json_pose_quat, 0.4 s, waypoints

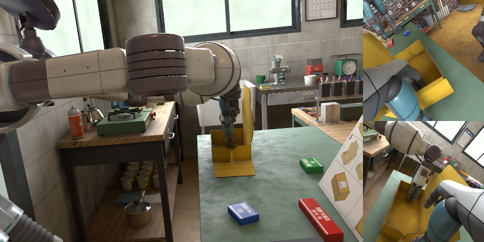R 779 0 981, 6 12 -99, 51 85 13, 53, tips 21 8 153, 21 108 154, 9 54 93. L 837 224 845, 1 4 -100, 25 97 4, 70, tips 21 -13 153, 30 -103 154, 6 -103 154. Base. Camera 388 -1119 1280, 17 96 -23, 98 -20 -9
{"right": {"position": [0.779, 0.000, 0.981], "rotation": [0.011, 0.269, 0.961, 0.065], "gripper": 0.053, "thumb": [0.021, 0.008, 0.153], "index": [0.021, 0.108, 0.154], "middle": [0.009, 0.054, 0.093]}, "left": {"position": [0.837, 0.224, 0.845], "rotation": [0.005, 0.125, 0.992, 0.019], "gripper": 0.070, "thumb": [0.021, -0.013, 0.153], "index": [0.030, -0.103, 0.154], "middle": [0.006, -0.103, 0.154]}, "base": [0.000, 0.000, 0.000]}

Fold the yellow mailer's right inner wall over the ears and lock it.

{"right": {"position": [0.779, -0.008, 0.981], "rotation": [0.007, 0.268, 0.961, 0.061], "index": [0.021, 0.108, 0.155], "middle": [0.009, 0.054, 0.092]}, "left": {"position": [0.839, 0.228, 0.827], "rotation": [0.006, 0.123, 0.991, 0.042], "thumb": [0.022, -0.012, 0.153], "index": [0.029, -0.100, 0.155], "middle": [0.006, -0.106, 0.155]}, "base": [0.000, 0.001, 0.000]}
